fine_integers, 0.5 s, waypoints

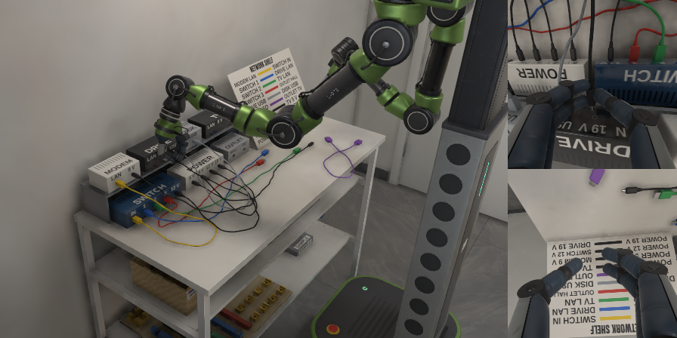R 497 -277 970, 44 0 -90, -1 100 0, 25, tips 0 -21 146, 12 20 146, -12 21 147. L 661 393 916, 3 -18 -98, 14 98 -17, 5, tips 0 10 144, 12 -12 146, -12 -12 146. Base. Camera -380 1452 1764, 49 -71 -51, -81 -58 3
49738,-27670,97030,-84,26814,-41,2470,0,-2131,14561,1152,2047,14648,-1151,2051,14674,66105,39262,91605,2071,30786,-2760,493,0,978,14401,1152,-1237,14613,-1151,-1213,14641,0,0,0

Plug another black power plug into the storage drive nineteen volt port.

49748,-27682,97017,-83,26814,-36,2489,0,-2102,14568,1152,2054,14654,-1151,2025,14669,66752,39380,91345,2135,30749,-2767,0,0,-122,13901,1151,-237,14213,-1152,-213,14241,0,-4,1
